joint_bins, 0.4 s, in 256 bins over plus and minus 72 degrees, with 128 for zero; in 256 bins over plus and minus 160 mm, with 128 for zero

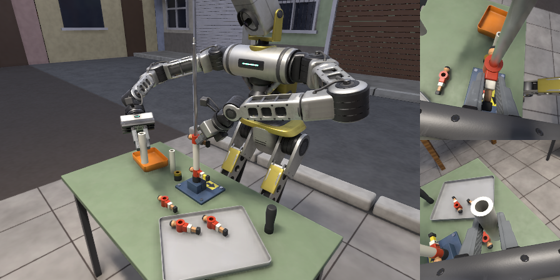R joints 67 51 -80 92 -66 37 -49, 529 -112 850, 30 76 -57, 93 -37 0, 23. L joints 85 43 -102 120 -88 35 -19, 357 -6 853, 1 -70 -71, -100 -1 0, 19. Torso joints 336. Base. Camera 913 600 1224, -64 -65 -41, -71 70 1

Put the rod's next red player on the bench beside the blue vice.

110 118 128 108 138 118 102 41 128 128 128 128 128 128 128 29 128 128 128 128
